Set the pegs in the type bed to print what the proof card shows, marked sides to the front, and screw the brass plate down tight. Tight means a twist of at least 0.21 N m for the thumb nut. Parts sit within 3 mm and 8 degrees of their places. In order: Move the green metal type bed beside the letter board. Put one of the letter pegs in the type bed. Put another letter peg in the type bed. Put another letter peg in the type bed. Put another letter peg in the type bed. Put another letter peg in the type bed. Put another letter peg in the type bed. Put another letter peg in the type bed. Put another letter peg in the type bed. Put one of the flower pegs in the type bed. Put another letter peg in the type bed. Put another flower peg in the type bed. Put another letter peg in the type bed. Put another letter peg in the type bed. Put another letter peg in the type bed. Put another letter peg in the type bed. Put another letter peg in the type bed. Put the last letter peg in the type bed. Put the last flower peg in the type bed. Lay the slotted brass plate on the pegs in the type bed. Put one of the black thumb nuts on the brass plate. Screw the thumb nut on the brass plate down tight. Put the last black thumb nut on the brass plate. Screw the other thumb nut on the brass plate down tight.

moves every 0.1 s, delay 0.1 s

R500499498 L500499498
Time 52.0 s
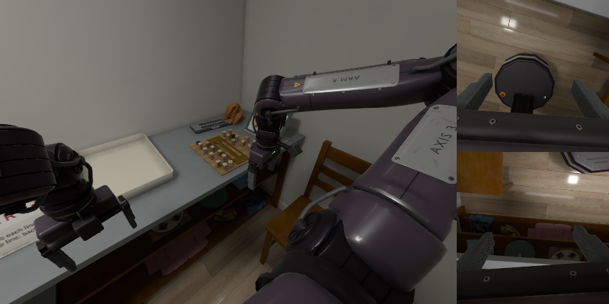C536 R529602354500600500433500426110e583513305 L432598298500600500567500574110e436495222

R500497499 L500497498
R500491499e499492502 L500491499e500493502
R501483498e499484502 L500484499e500485503
R500477498e499479501 L500478498e500480502
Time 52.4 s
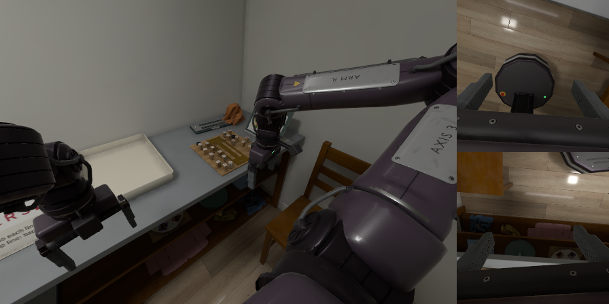C536 R529602354500600500433500426110e583512305 L432597298500600500567500574110e437495222

R500473498e498478500 L500474498e501479500
R500475499e499479501 L500475498e501480501
R500479499e499480502 L500479498e500481502
R500480499e499481502 L501480499e500481503
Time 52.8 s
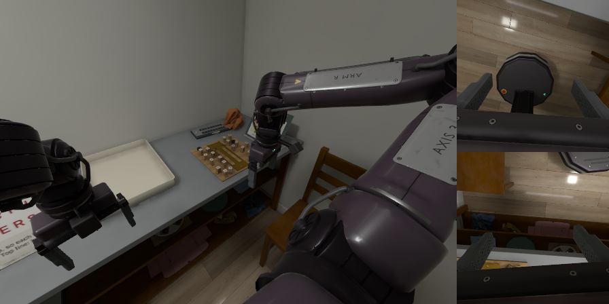C536 R529601354500600500433500426110e582512304 L432596298500600500567500574110e437494221

R500479499e499480502 L500480499e500481502
R500480498e499481502 L500480499e500481503
R500480498e499480502 L500480498e500481502
R500481498e499481503 L500482498e499482503
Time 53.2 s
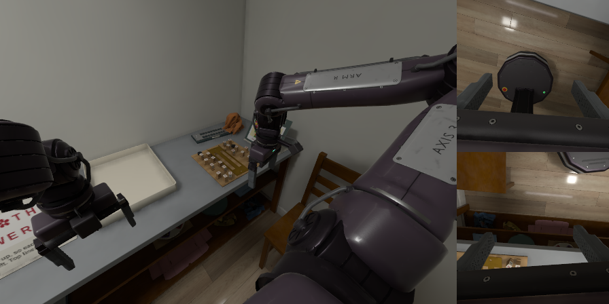C536 R529601354500600500433500426110e582512304 L432596298500600500567500574110e437494221

R500487498e499484504 L500488498e498485505
hold
L500499499
R501499499
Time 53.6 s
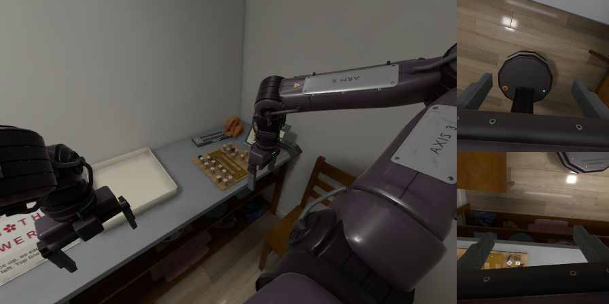C536 R529603354500600500433500426110e583513305 L432598298500600499567500574110e436495222

hold
hold
R503501499501500500496
R507506501501499500500
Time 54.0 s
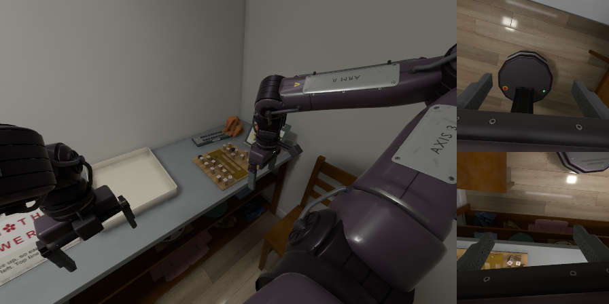C536 R529603354500600500433500426110e583513305 L432598298500600500567500574110e436495222

R517517506500497500500
R529527511500495500500
R541534516501493500500
R549538519501491500500
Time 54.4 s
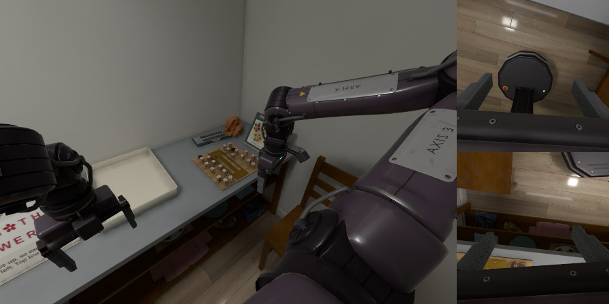C536 R541614359500600500439500421106e585515304 L432598298500600500567500574110e437495222

R552539519500490500500
R553539520500491500500
R551539520501491500500
R547539518501491500500
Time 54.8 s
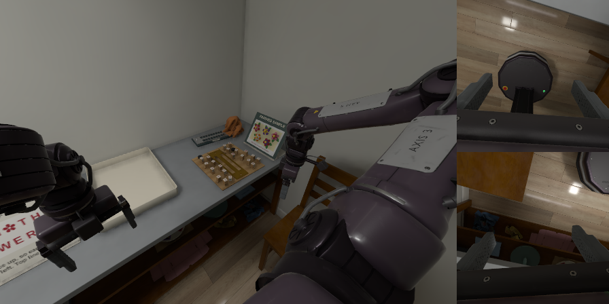C536 R564632368499600500451499413106e586520308 L432597298500600500567500574110e436495222

R537536513501493499500
R525530509501496499500
R513520504
R505509501501499500500
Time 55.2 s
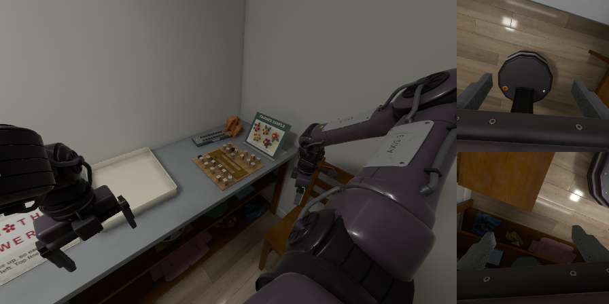C536 R576645373500600500457500410106e585526314 L432598298500600500567500574110e436495222

R501502499
hold
hold
hold
hold
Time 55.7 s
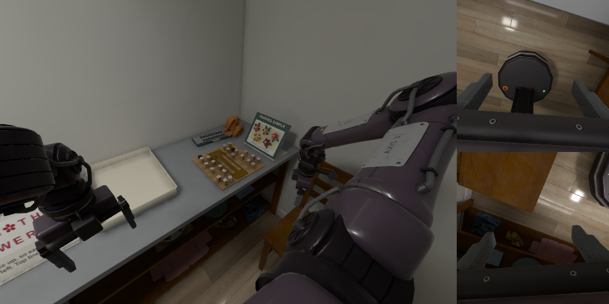C536 R576646373500600500457500410106e586527315 L432597298500600500567500574110e436495222

hold
R500498497
hold
hold
hold
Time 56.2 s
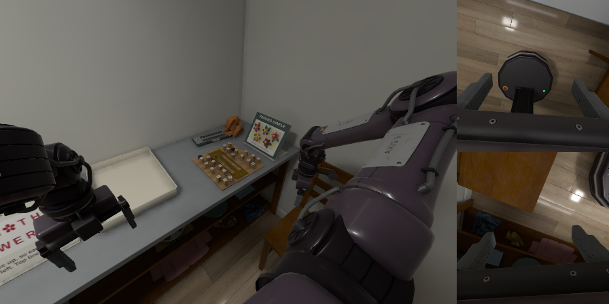C536 R576646373500600500457500410106e586527314 L432598298500600500567500574110e436495222

B501499501
B502495505
B504488511
B507482517
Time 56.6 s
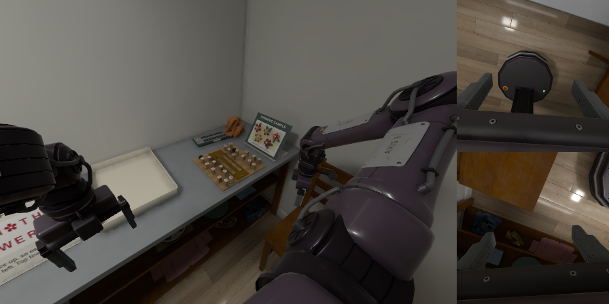C535 R577646373500600501457501410106e586527315 L432597298500600500567500574110e437495223

B510477522
B513471527
B515466531
B517462536
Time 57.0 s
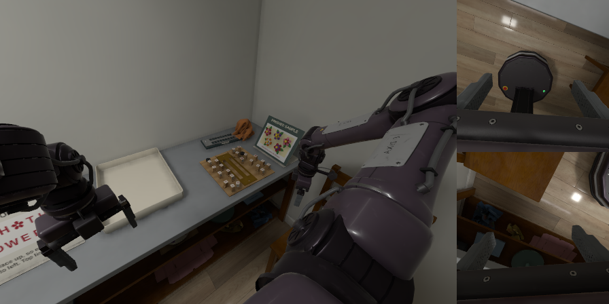C536 R576646373500600500457500410106e586527315 L432598298500600500567500574110e436495223

B518458540
B520455543
B522452546
B523449549
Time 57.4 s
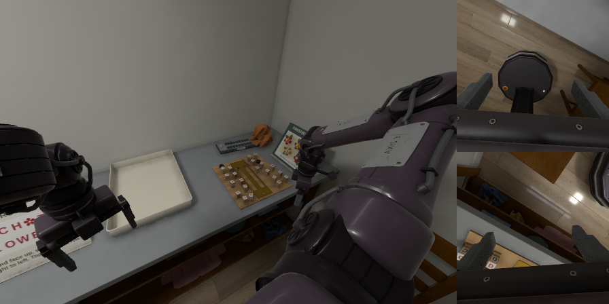C535 R576646373500600500457500410106e585527315 L432597298500600500567500574110e436495223

B524448550
B525447551
B525446551
B524446552
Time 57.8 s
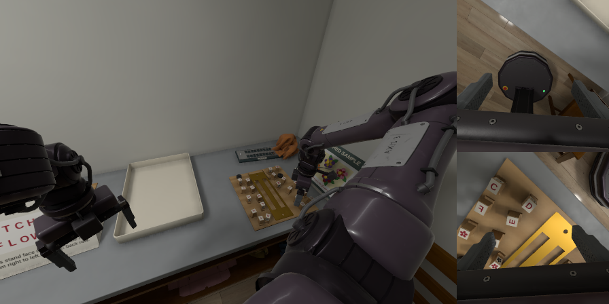C536 R576646373500600500457500410106e585527314 L432598298500600500567500574110e436495222

B524447551
B523449549
B522451547
B521454544
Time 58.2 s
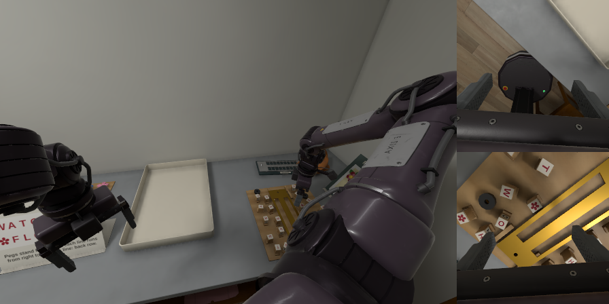C536 R576646372500600500457500410106e585527314 L432597298500600500567500574110e436495221

L500499497 B520457541
B517460538
B515465534
B513470528
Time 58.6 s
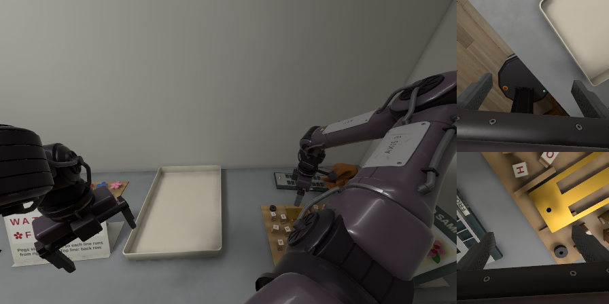C536 R576646372500600500457500410106e586526310 L432598297500600500567500574110e435495220

B511475523
B508480519
B506486513
B503493507
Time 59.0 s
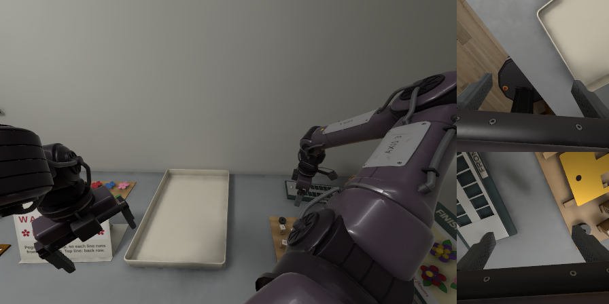C536 R576646372500600500457500410106e586526313 L432597297500600500567500574110e436495221

hold
hold
R500498498
hold
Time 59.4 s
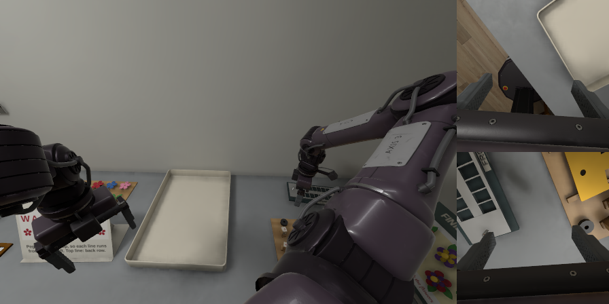C536 R576646373500600501457501410106e586526314 L432597298500600500567500574110e436495222

hold
hold
hold
hold
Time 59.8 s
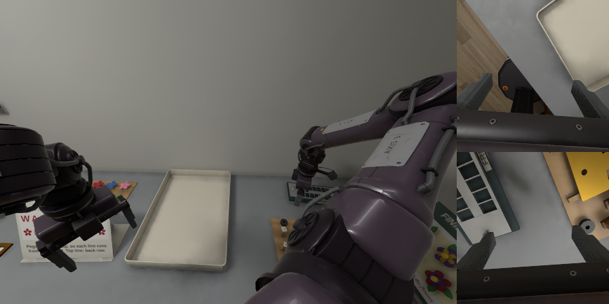C536 R576646372500600500457500410106e586527314 L432598298500600499567500574110e436495222

R503498499
R509499501500498500500
R523500505500496500500
R537500510500494500500
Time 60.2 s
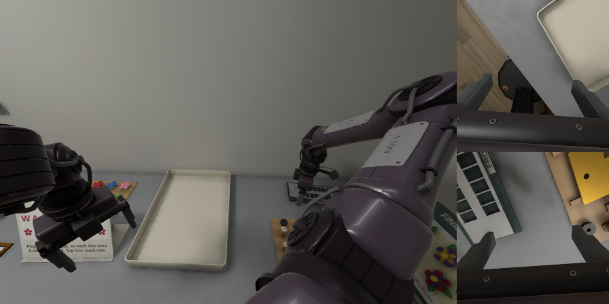C536 R581646374500600500460500408106e586527315 L432597298500600500567500574110e436495222

R549499514500492500500
R557499515500491500500
R560499516500490500500
R558499516501490500500
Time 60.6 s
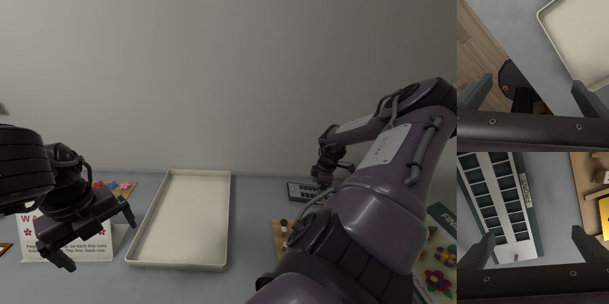C536 R605646381500600499473499404106e584532319 L432597298500600500567500574110e436495222

R552499515501492500500
R542499512501493499500
R527499506501496499500
R513499502500498499500
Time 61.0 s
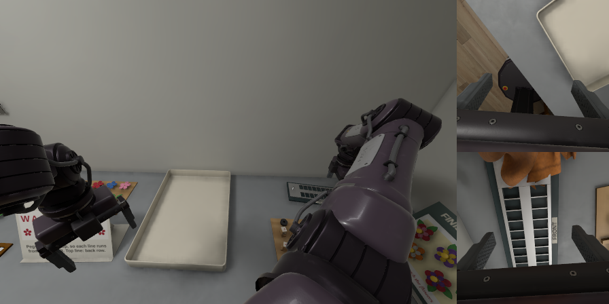C536 R622646386500600500483500401106e583540323 L432597298500600500567500574110e436495221

R505499500
R501499498501500500500
hold
hold
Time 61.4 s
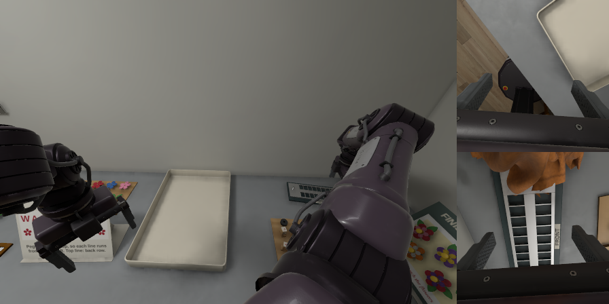C536 R624646386500600500484500401106e583542324 L432597298500600500567500574110e436495222

hold
hold
R497499499
R493499500
R487499502500501500500
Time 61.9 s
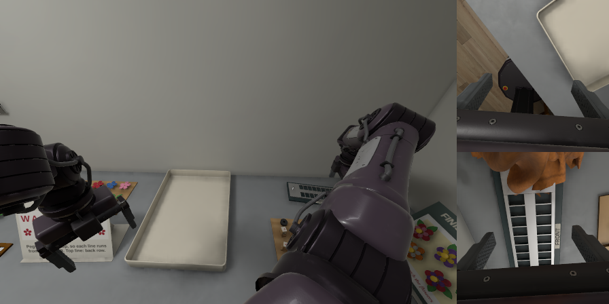C536 R624646387500600500484500401106e583542324 L432597298500600500567500574110e436495222

R481501503500502500500
R479509503
R481516503500501500500
R487522501
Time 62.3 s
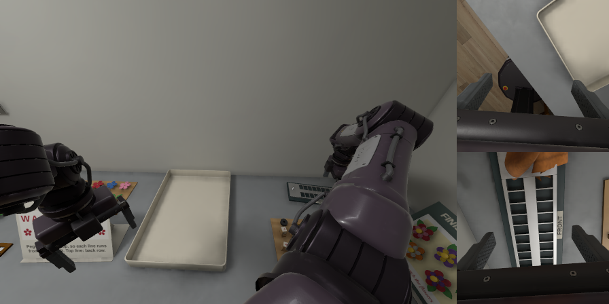C536 R616649389500600500482500402106e582543326 L432597298500600500567500574110e436495222

R494523500
R498524499
R499522498
R500517497
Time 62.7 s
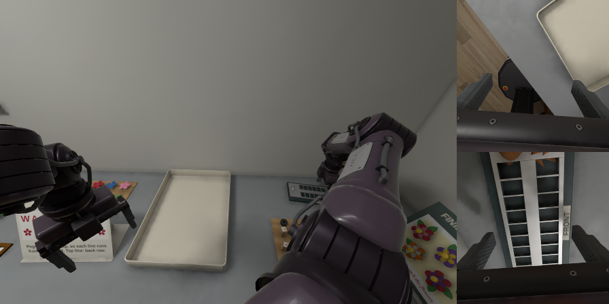C536 R613660390500600500481500402106e582552327 L432597298500600500567500574110e436495222

R500510497
R500504497
hold
hold
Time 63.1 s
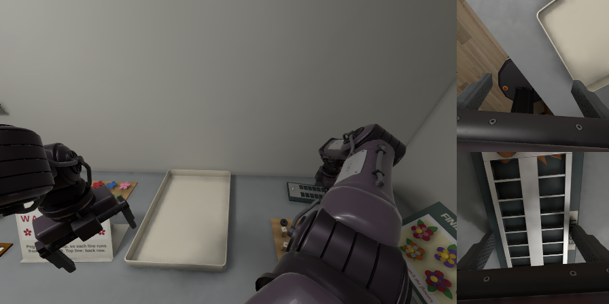C536 R613665390500600500481500402106e581556328 L432597298500600500567500574110e436495222

R500498496500500500460
R500498496500500500460
R499498497500500500460
hold
R500498497501500500460
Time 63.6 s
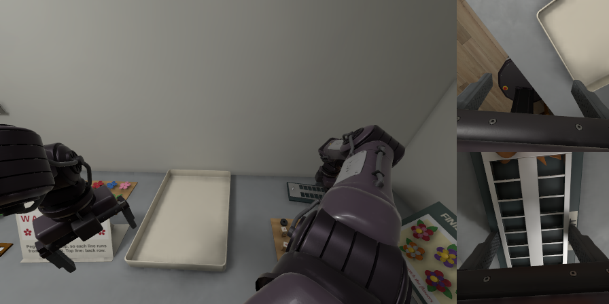C536 R613665391500600500481500402089e581557328 L432597298500600500567500574110e436495222

R500498497500501500490
R499498497500500500490
R499498497500500500490
hold
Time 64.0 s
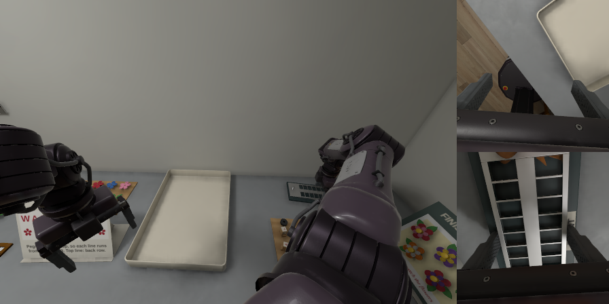C536 R613665390500600500481500402090e581556328 L432597298500600500567500574110e436495222

hold
hold
hold
R496498498 L500500498
